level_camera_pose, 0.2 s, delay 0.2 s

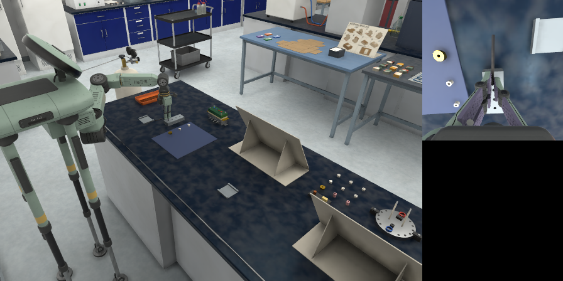R -286 964 1701, 1 100 0, -58 0 81, 4. Base. Camera 1027, 0 56 83, 100 0 0
R428741675501600500442500581004 B500500500

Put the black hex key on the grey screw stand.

R428744675505600503442500581000
